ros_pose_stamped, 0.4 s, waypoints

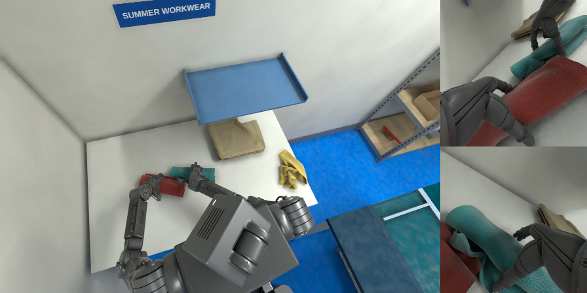R 505 -33 17, 10 11 -99, 88 -47 4, 81, tips 12 -10 103, 20 89 104, 5 89 105, -9 34 56, -18 32 50. L 511 147 16, -4 -14 -99, -82 57 -5, 81, tips 12 11 103, 20 -89 104, 5 -90 106, -8 -34 56, -18 -33 50. Base. Camera 57 79 1214, 40 -24 -88, -41 -91 6
right_pose: {position: {x: 0.5051, y: -0.0331, z: 0.0174}, orientation: {x: -0.854, y: -0.516, z: -0.069, w: 0.020}}
right_gripper: {position: 0.0806}
right_thumb: {thumb_x: 0.0122, thumb_y: -0.0103, thumb_z: 0.1033}
right_index: {index_x: 0.0197, index_y: 0.0888, index_z: 0.1042}
right_middle: {middle_x: 0.0053, middle_y: 0.0895, middle_z: 0.1053}
right_ring: {ring_x: -0.0086, ring_y: 0.0337, ring_z: 0.0558}
right_little: {little_x: -0.0182, little_y: 0.0324, little_z: 0.0503}
left_pose: {position: {x: 0.5106, y: 0.1474, z: 0.0162}, orientation: {x: 0.461, y: -0.884, z: 0.056, w: 0.049}}
left_gripper: {position: 0.0806}
left_thumb: {thumb_x: 0.0124, thumb_y: 0.0106, thumb_z: 0.1032}
left_index: {index_x: 0.0198, index_y: -0.0894, index_z: 0.1042}
left_middle: {middle_x: 0.0051, middle_y: -0.0897, middle_z: 0.1055}
left_ring: {ring_x: -0.0081, ring_y: -0.0335, ring_z: 0.0557}
left_little: {little_x: -0.0178, little_y: -0.0325, little_z: 0.0505}
base: {forward: 0.0000, left: 0.0000, turn_left: 0.000}

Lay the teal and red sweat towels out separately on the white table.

right_pose: {position: {x: 0.5047, y: -0.0330, z: 0.0156}, orientation: {x: -0.854, y: -0.516, z: -0.068, w: 0.020}}
right_gripper: {position: 0.0611}
right_thumb: {thumb_x: 0.0122, thumb_y: 0.0018, thumb_z: 0.1046}
right_index: {index_x: 0.0197, index_y: 0.0723, index_z: 0.1058}
right_middle: {middle_x: 0.0053, middle_y: 0.0763, middle_z: 0.1053}
right_ring: {ring_x: -0.0087, ring_y: 0.0338, ring_z: 0.0558}
right_little: {little_x: -0.0180, little_y: 0.0324, little_z: 0.0502}
left_pose: {position: {x: 0.5102, y: 0.1477, z: 0.0152}, orientation: {x: 0.461, y: -0.884, z: 0.055, w: 0.049}}
left_gripper: {position: 0.0633}
left_thumb: {thumb_x: 0.0125, thumb_y: -0.0016, thumb_z: 0.1046}
left_index: {index_x: 0.0197, index_y: -0.0749, index_z: 0.1057}
left_middle: {middle_x: 0.0050, middle_y: -0.0773, middle_z: 0.1055}
left_ring: {ring_x: -0.0085, ring_y: -0.0340, ring_z: 0.0557}
left_little: {little_x: -0.0174, little_y: -0.0322, little_z: 0.0507}
base: {forward: -0.0001, left: 0.0000, turn_left: 0.000}
